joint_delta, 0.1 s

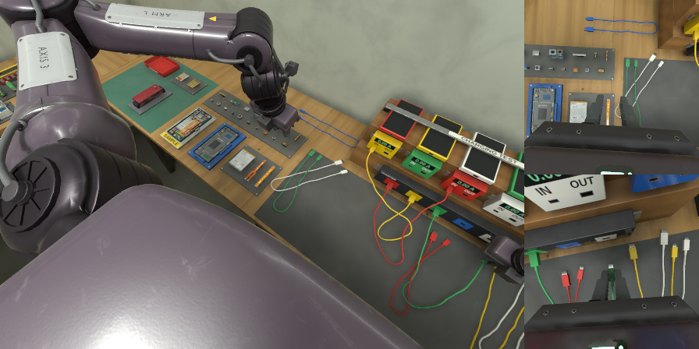R joints 84 60 -107 93 -51 -17 126, 556 -335 877, 35 -4 -94, -11 -99 0, 11. L joints 112 69 -114 124 -69 -12 139, 472 271 1013, 36 -2 -93, -5 -100 1, 28. Torso joints 777. Base. Camera 109 42 1472, 40 33 -85, 63 -78 0

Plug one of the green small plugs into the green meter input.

R551464513529426505561489 L500500500499501500499500 B500500500
